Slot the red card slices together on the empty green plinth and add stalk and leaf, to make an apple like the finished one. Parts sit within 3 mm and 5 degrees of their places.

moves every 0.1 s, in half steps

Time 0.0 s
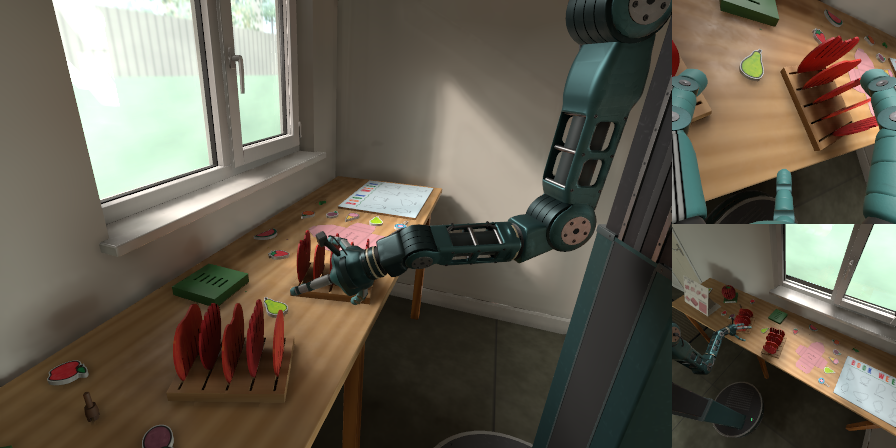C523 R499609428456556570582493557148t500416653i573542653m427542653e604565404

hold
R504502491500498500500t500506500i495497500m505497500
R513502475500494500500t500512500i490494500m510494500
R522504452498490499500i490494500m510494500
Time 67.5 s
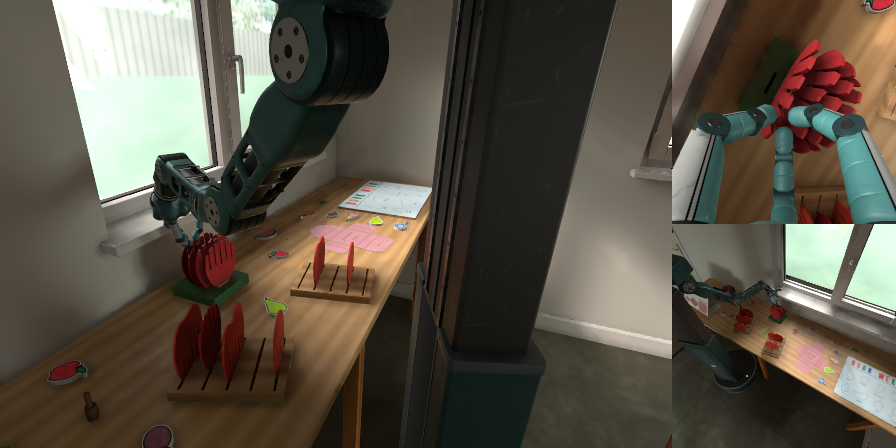C523 R405607477514594532592500461017t500481652i514508651m486508651e458559404

R500446500m496502501
R500450500i502501501m498501501
R502460500
R502474500
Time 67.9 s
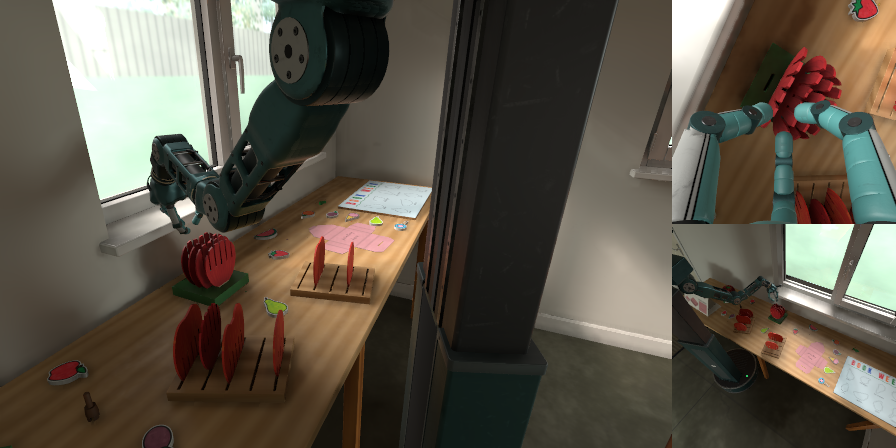C523 R405597477514594532592500461025t500479652i518510652m482511652e457558405

hold
hold
hold
hold
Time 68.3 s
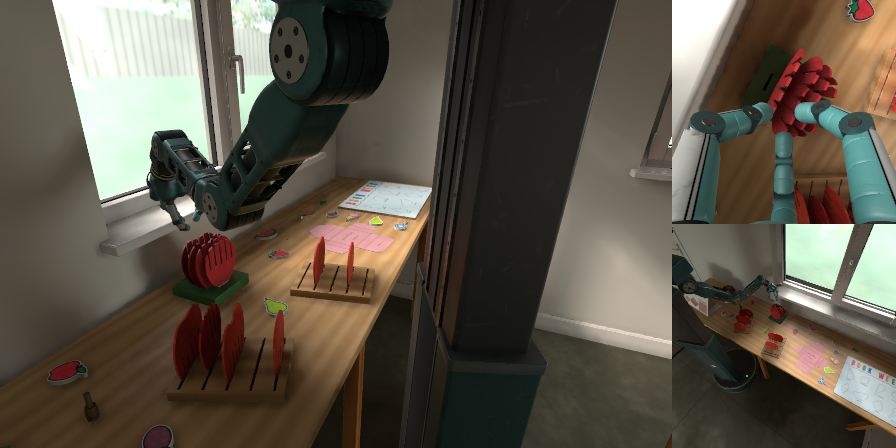C523 R405596477514594532592499461026t500479652i518511653m482511652e457557405

B496500504
B483500516
B467499532
R505496497 B454498544
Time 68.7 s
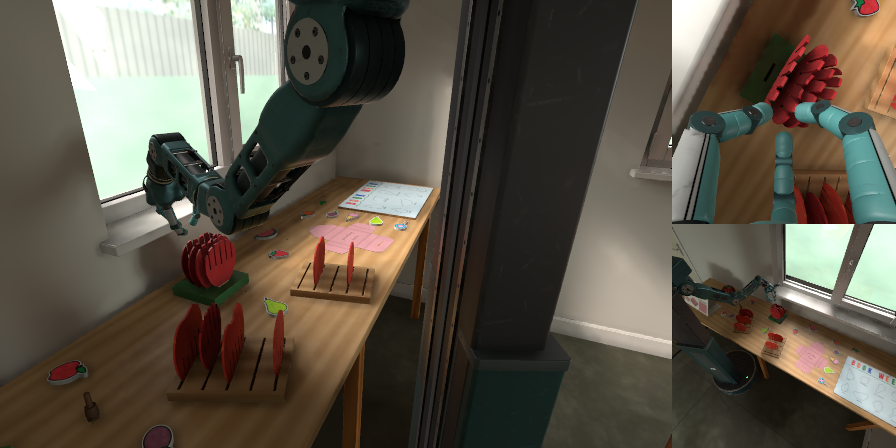C523 R405597470513594533594499466026t500479652i518511653m482511652e461557402

R509492496 B450498547
B456498541
B469499529
hold
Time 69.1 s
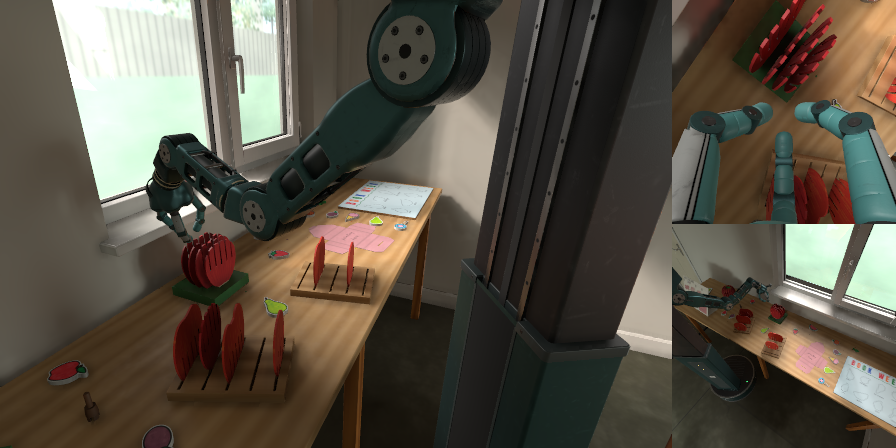C523 R413595457508594534597500477026t500479652i518511653m482511652e474557395

R489508505
R490506502
hold
hold
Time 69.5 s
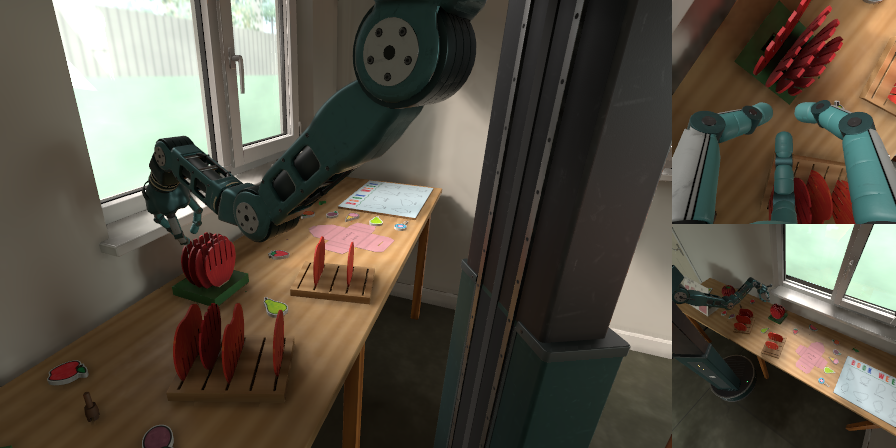C523 R411596458509594534597499476026t500479652i518511653m482511652e475557395

hold
hold
hold
R497502497
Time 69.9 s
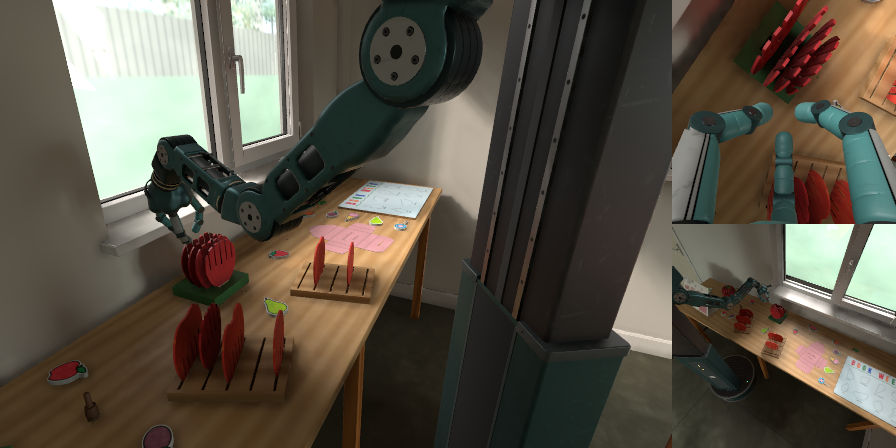C523 R412596458509594534597499476026t500479652i518511653m482511652e475557395

R506500482502498501500
R514498462503496503500
R522498437504496507500
R528496418506494509500
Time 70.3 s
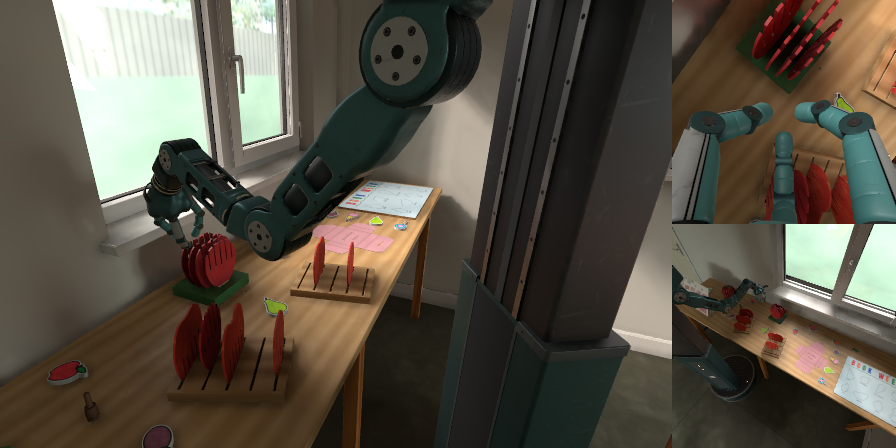C523 R415595449504593536598504479026t500479652i518511653m482511652e479563390

R536500406506492509500
R539502401506492509500
R543504402504492507500
R545508403501492506500
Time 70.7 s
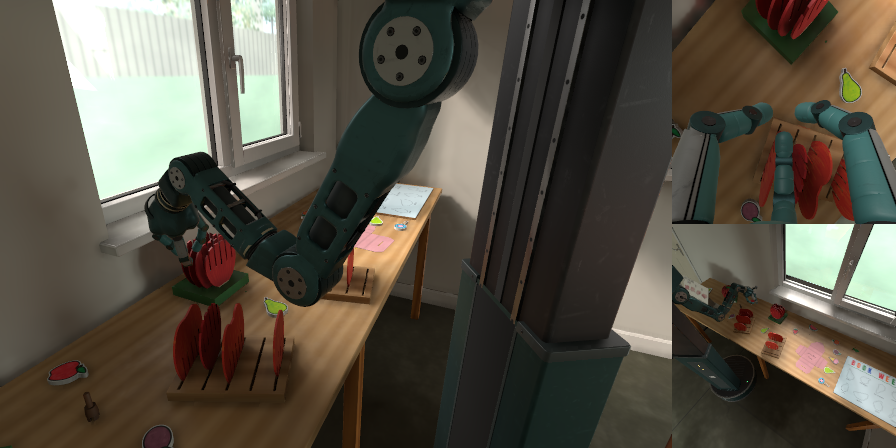C523 R423595428496591540598511485026t500479652i518511653m482511652e492575376

R545514403499492502500
R545520403498490499500
R544526408497490495500
R543532410496490491500
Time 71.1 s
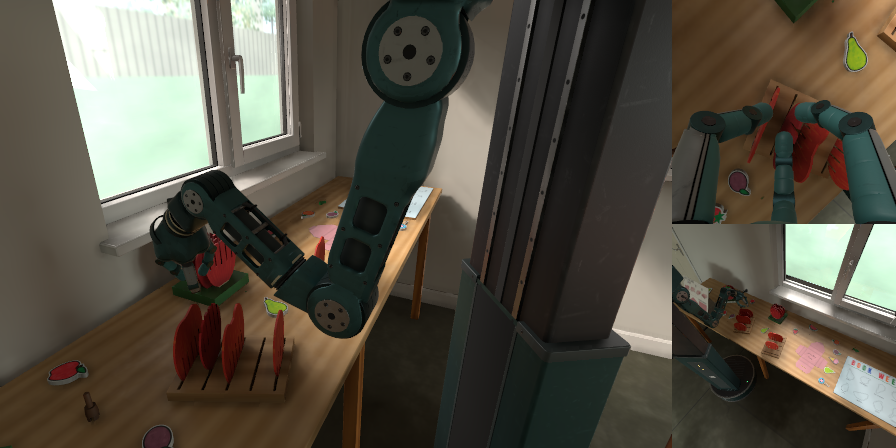C523 R433600409494592539599510492026t500479652i518511653m482511652e505581365

R538536417493490487500
R533536429493490487500
R523530448493494489500
R515522466496496491500
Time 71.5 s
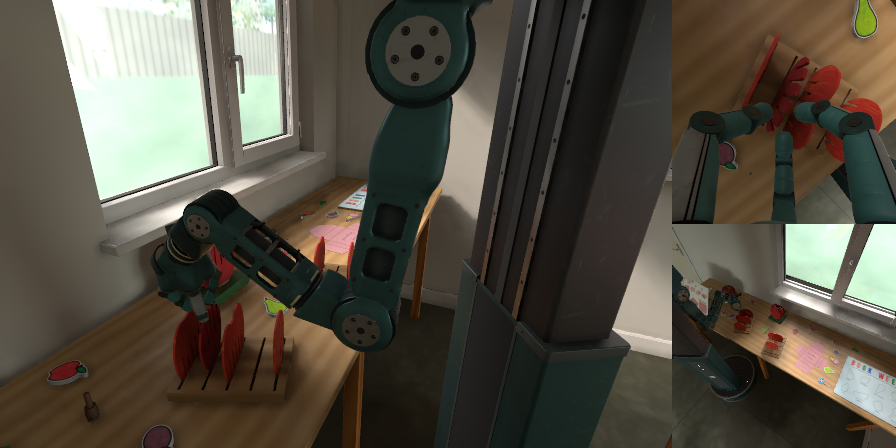C523 R439607395499594535600502498026t500479652i518511653m482511652e514583360

R509512484
hold
hold
hold
hold
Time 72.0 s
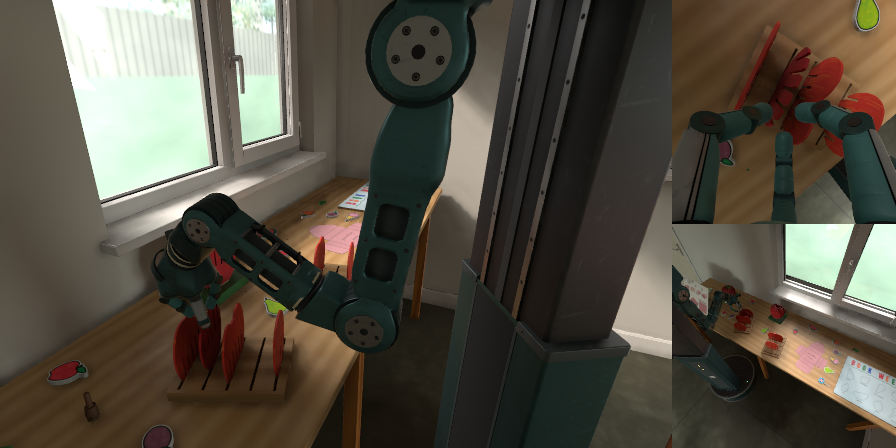C523 R440608394501594534600500498026t500479652i518511653m482511652e515583360

R502518500
R504536499499500502500
R504544499
R502538500
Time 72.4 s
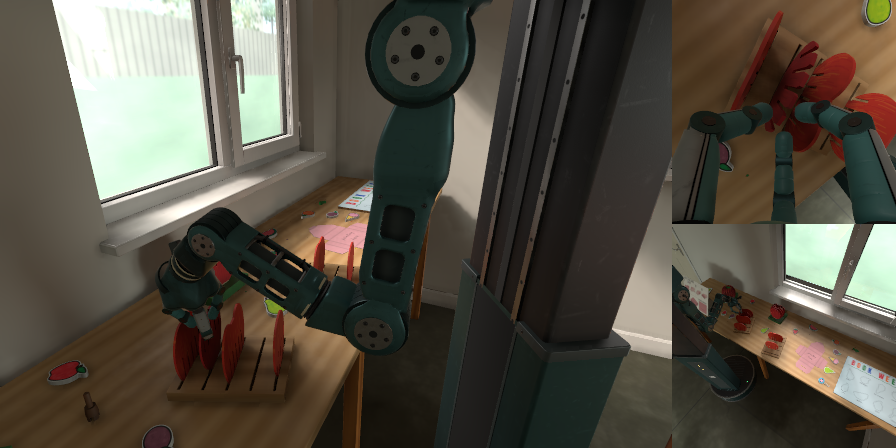C523 R440614394500594534600501498026t500479652i518511653m482511652e518584359

R500522500
R500508500
hold
Rt500502500i497498500m502499500
Rt500505500i495497500m504498500
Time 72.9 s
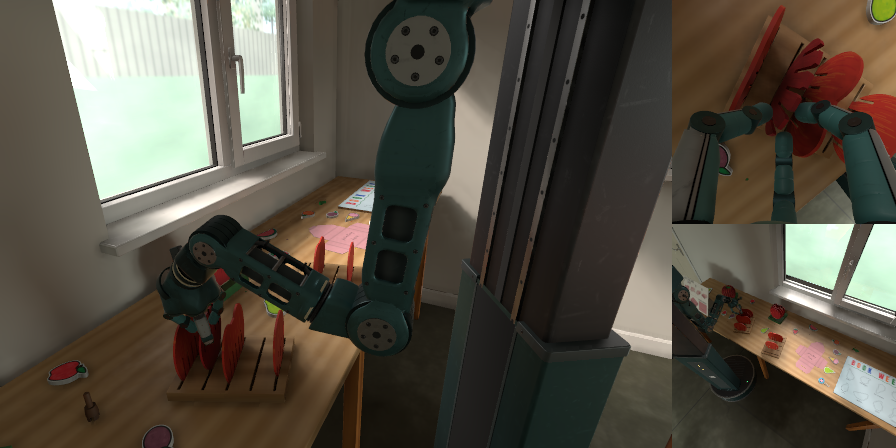C523 R440616394500594534600501498025t500479652i518510653m482511652e519584359

hold
Rt500505500i495497499m504498500
Rt500505500i495497499m504498500
Rt500505500i495497500m504498500
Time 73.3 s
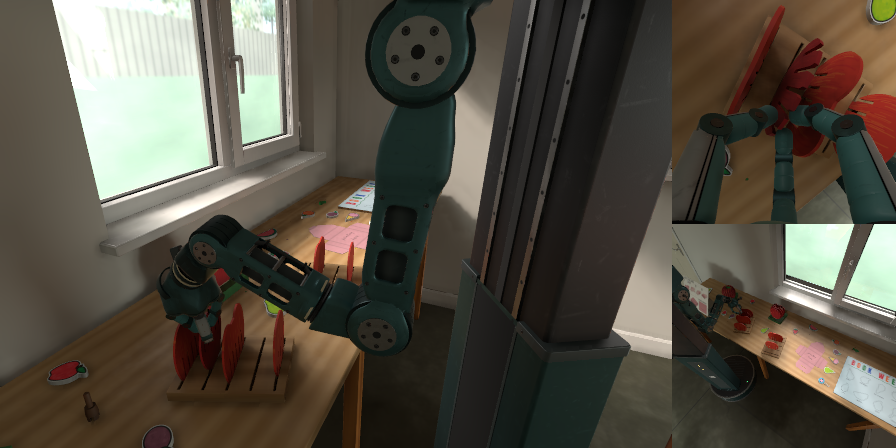C523 R441616394500594534600501498013t500485652i512507652m486508652e519584359

Rt500505500m504498500
Rt500505500i496498500m504498500
Rt500499500i501500500m504498500
Rt500502499i498499499m501499499
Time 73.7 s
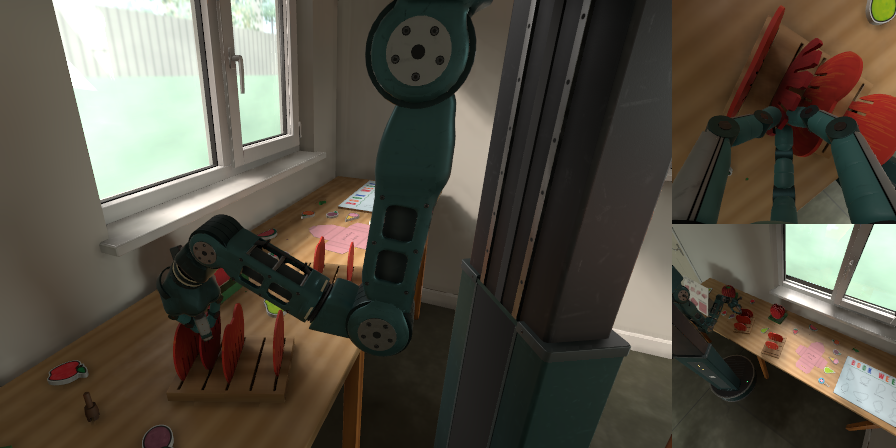C523 R441616394499594534600501498007t500487653i510506653m490506653e519584359

Rt500509495i489493493m510494494
Rt500518491i480488487m517490488
Rt500522487i475485481m523487483
Ri478487483m520488485
Ri479487484m518489486
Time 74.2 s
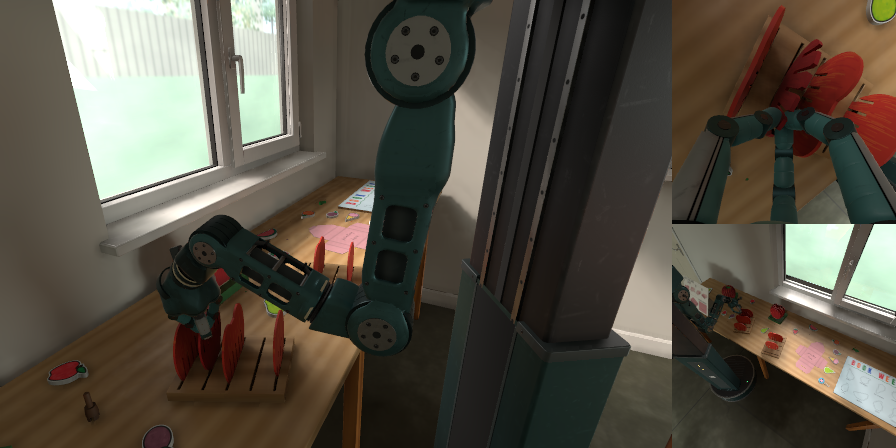C523 R440616394499594534600501498000t500489652i506503651m494504650e519584359

Ri480487485m518489487
Ri480487485m518489487
R500496500i480487485m518489487
R500480500i480487485m517489487
R500458500i480486484m517488487
R500434500i480486484m517488487
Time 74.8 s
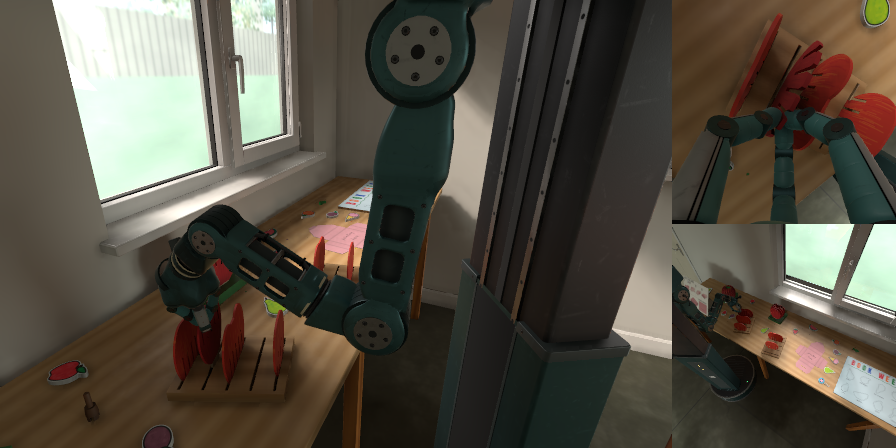C523 R441611394499594534600501498000t500489652i506503651m494504650e518584359

R500416500i481486484m517488487
R498408500i478487483m520489485
R498408500500500500500
R497408503
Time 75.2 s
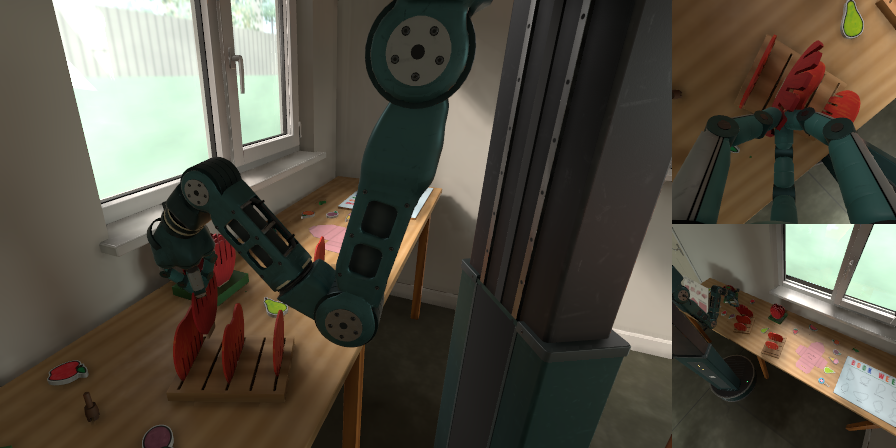C523 R440592394499594534600502499000t500489652i506503651m494504650e508582361

R491410506
R467422518501500496500
R440438532501498494500
R415458542501498494500
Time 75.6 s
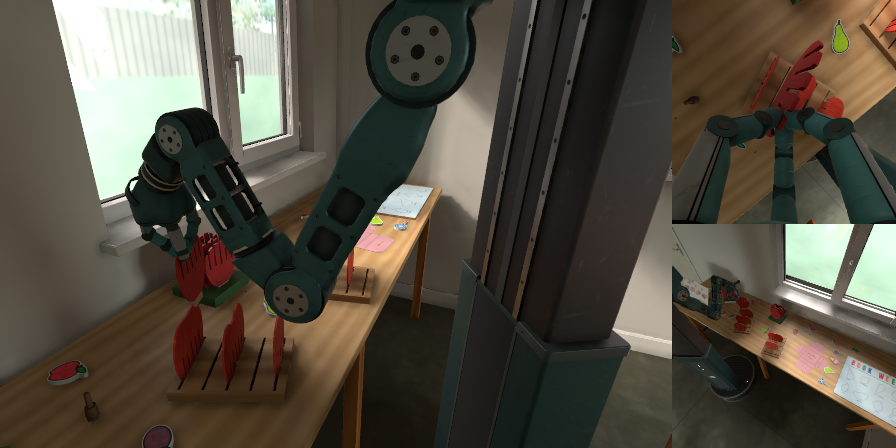C523 R432577398501594534600499499000t500489652i506503651m494504650e490576367

R402474545501498496500
R395484545
R395488545500500498500
R395490543
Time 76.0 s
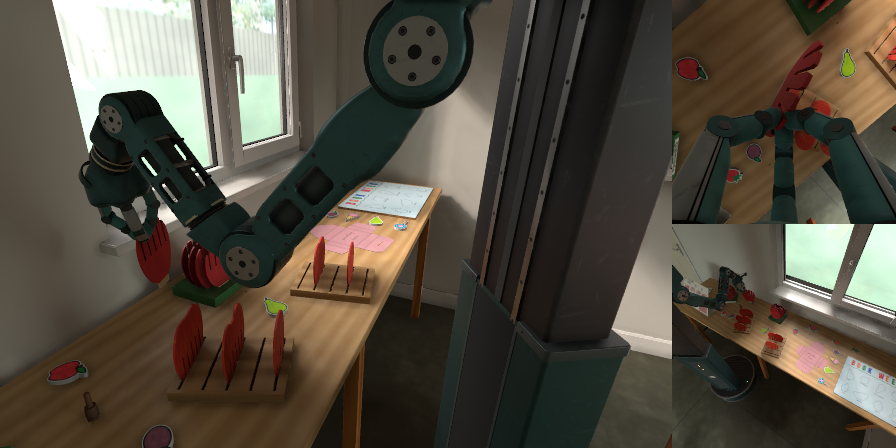C523 R410573407504594534600496500000t500489652i506503651m494504650e473565373

R395492543500498500500
R400494539
R410494537
R431496528500500502500
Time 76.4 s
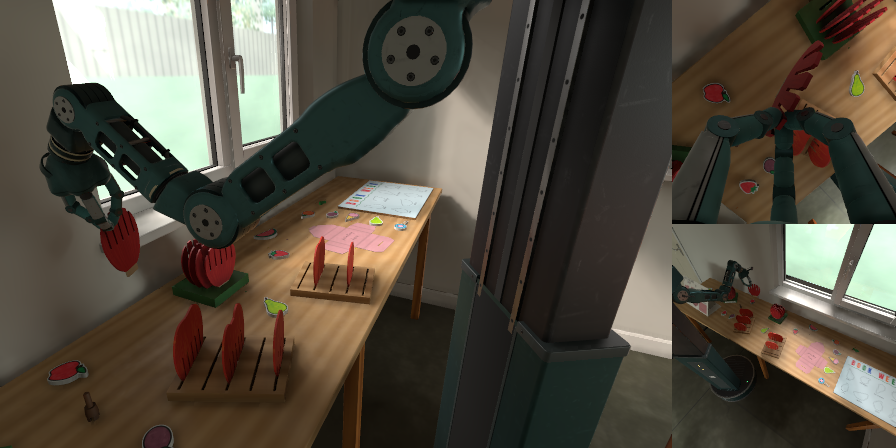C523 R391571415505594534600495500000t500489652i506503651m494504650e461552378

R453498519
R477500507
R492500502
hold
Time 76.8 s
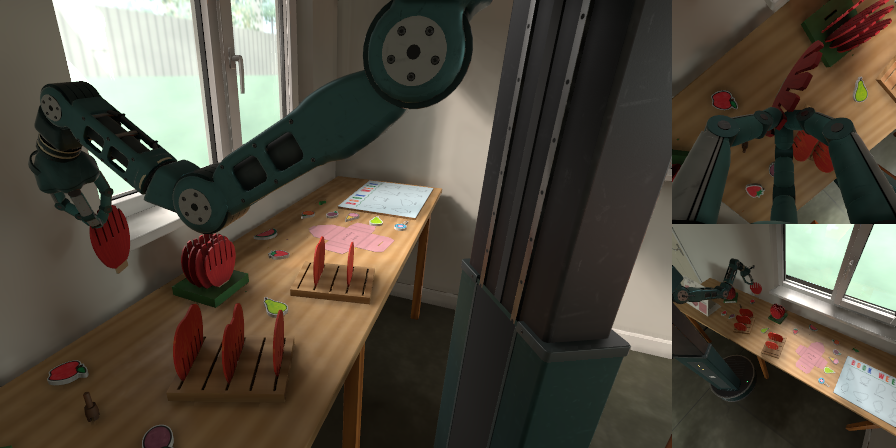C523 R386571417504594534600495500000t500489652i506503651m494504650e457547379

hold
B500500499
B504500491
B509500477
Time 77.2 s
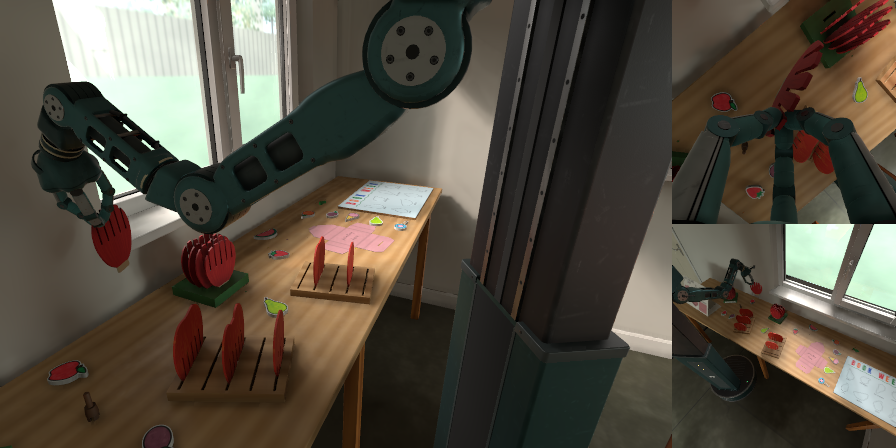C523 R387571419504594534600496498000t500489652i506503651m494504650e457547380

R499502502 B516499460
R497504505 B522499448
B527499439
B529499434
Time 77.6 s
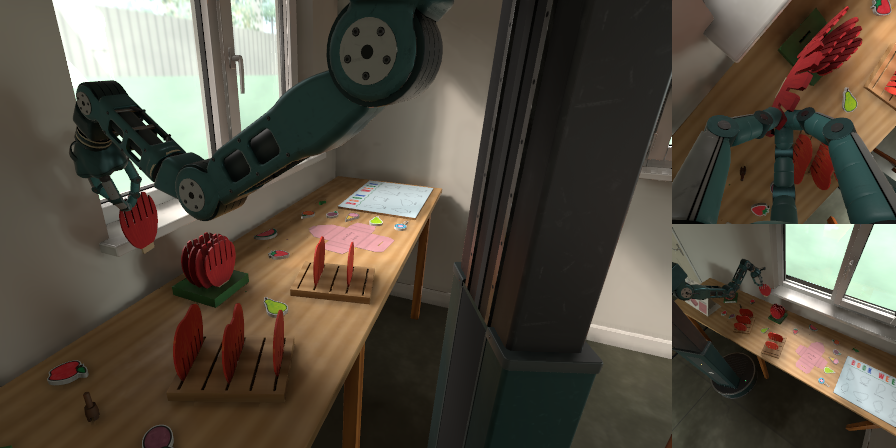C523 R389571444510594533598496482000t500489652i506503651m494504650e453547392

B529498430
R502498501 B527498432
B524499440
R502498500 B520499452
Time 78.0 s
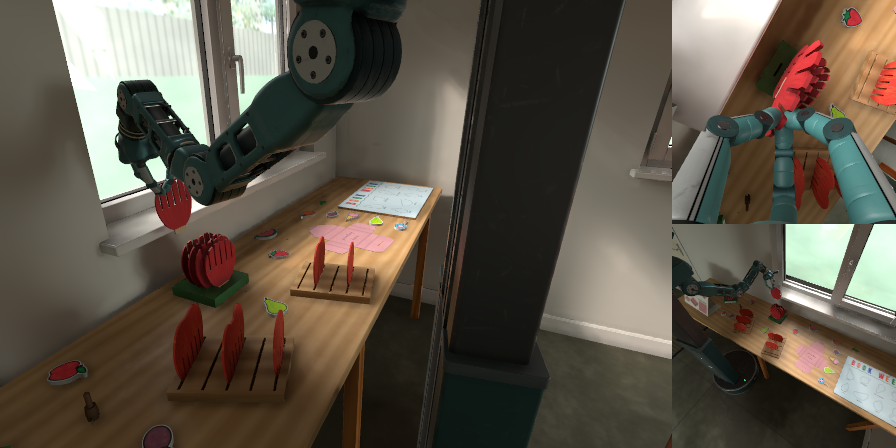C523 R396572472516594530593496464000t500489652i506503651m494504650e449547409

B514500464
B507500480
R501498494
hold
